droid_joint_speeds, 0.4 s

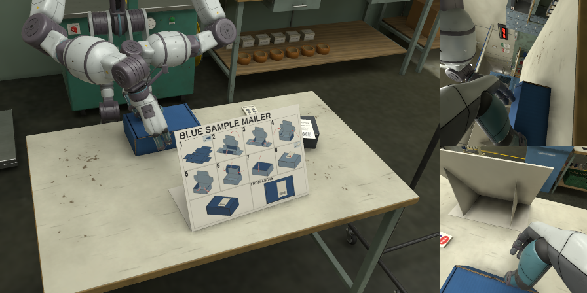R joints 68 18 -48 68 53 -79 43, 826 -22 120, -39 33 -86, 91 0 -41, 41, tips 20 24 154, 30 85 154, 5 85 154. L joints 46 24 -72 110 -32 -77 34, 640 -31 83, 62 43 -66, -75 57 -34, 84, tips 21 -5 153, 30 -108 154, 6 -111 154. Torso joints 532. Base. Camera 1964 -326 1019, -71 32 -62, 35 93 8

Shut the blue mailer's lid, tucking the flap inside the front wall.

[-0.05, 0.14, 0.02, 0.28, -0.14, 0.15, 0.06, 0.71, 0.002, 0.006, 0.000, 0.000, 0.000, 0.000, 0.000, 0.000, 0.000, 0.05, -0.04, -0.01, -0.04, 0.12, -0.07, -0.16, 0.30, 0.000, 0.000, 0.000, -0.001, -0.005, 0.000, 0.000, 0.000, 0.000, -0.001, 0.000, 0.000, 0.000]
